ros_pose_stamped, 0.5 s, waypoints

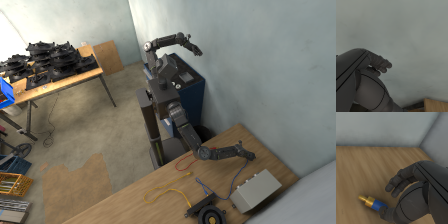R 543 -528 43, 27 20 -94, 75 -66 7, 23, tips 13 23 104, 20 59 105, 5 58 104, -8 34 55, -18 33 50. L 444 226 559, 20 -82 -54, -83 -43 35, 81, tips 13 10 103, 18 -89 104, 3 -89 105, -11 -90 102, -24 -88 86. Base. Camera -153 -851 1296, 16 62 -77, 94 -34 -8
right_pose: {position: {x: 0.5431, y: -0.5284, z: 0.0434}, orientation: {x: -0.895, y: -0.412, z: -0.164, w: 0.035}}
right_gripper: {position: 0.0233}
right_thumb: {thumb_x: 0.0129, thumb_y: 0.0226, thumb_z: 0.1037}
right_index: {index_x: 0.0197, index_y: 0.0588, index_z: 0.1047}
right_middle: {middle_x: 0.0050, middle_y: 0.0582, middle_z: 0.1045}
right_ring: {ring_x: -0.0084, ring_y: 0.0336, ring_z: 0.0548}
right_little: {little_x: -0.0178, little_y: 0.0328, little_z: 0.0495}
left_pose: {position: {x: 0.4439, y: 0.2257, z: 0.5595}, orientation: {x: 0.790, y: -0.380, z: 0.305, w: 0.372}}
left_gripper: {position: 0.0806}
left_thumb: {thumb_x: 0.0127, thumb_y: 0.0103, thumb_z: 0.1033}
left_index: {index_x: 0.0178, index_y: -0.0890, index_z: 0.1043}
left_middle: {middle_x: 0.0033, middle_y: -0.0895, middle_z: 0.1053}
left_ring: {ring_x: -0.0106, ring_y: -0.0901, ring_z: 0.1021}
left_little: {little_x: -0.0236, little_y: -0.0879, little_z: 0.0857}
base: {forward: 0.0000, left: 0.0000, turn_left: 0.000}

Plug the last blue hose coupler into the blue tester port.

right_pose: {position: {x: 0.5514, y: -0.5240, z: 0.0114}, orientation: {x: -0.895, y: -0.434, z: -0.100, w: 0.011}}
right_gripper: {position: 0.0276}
right_thumb: {thumb_x: 0.0129, thumb_y: 0.0190, thumb_z: 0.1046}
right_index: {index_x: 0.0195, index_y: 0.0584, index_z: 0.1050}
right_middle: {middle_x: 0.0050, middle_y: 0.0593, middle_z: 0.1054}
right_ring: {ring_x: -0.0083, ring_y: 0.0336, ring_z: 0.0556}
right_little: {little_x: -0.0178, little_y: 0.0329, little_z: 0.0500}
left_pose: {position: {x: 0.4435, y: 0.2257, z: 0.5596}, orientation: {x: 0.789, y: -0.381, z: 0.306, w: 0.372}}
